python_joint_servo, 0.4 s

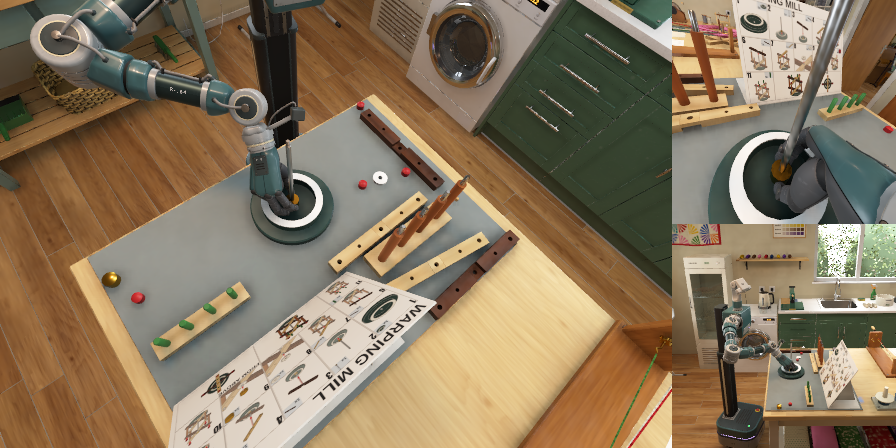R joints 65 64 -85 124 27 -64 112, 525 -168 46, 23 37 -90, 87 -49 2, 26, tips 9 26 123, 25 66 125, 6 69 126, -10 43 56, -22 42 51. Torso joints 719. Base. Camera 882 -275 726, -35 24 -91, 40 91 9
arm.servo_j([1.128, 1.121, -1.484, 2.163, 0.475, -1.112, 1.961])
arm.gripper.move(0.026)
arm.move_thumb(0.009, 0.026, 0.123)
arm.move_index(0.025, 0.066, 0.125)
arm.move_middle(0.006, 0.069, 0.126)
arm.move_ring(-0.010, 0.043, 0.056)
arm.move_little(-0.022, 0.042, 0.051)
torso.move(0.719)
base.move(0.000, 0.000, 0.000)

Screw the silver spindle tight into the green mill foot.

arm.servo_j([1.132, 1.118, -1.486, 2.160, 0.481, -1.118, 1.960])
arm.gripper.move(0.039)
arm.move_thumb(0.012, 0.018, 0.123)
arm.move_index(0.025, 0.074, 0.125)
arm.move_middle(0.006, 0.075, 0.126)
arm.move_ring(-0.010, 0.043, 0.059)
arm.move_little(-0.022, 0.041, 0.053)
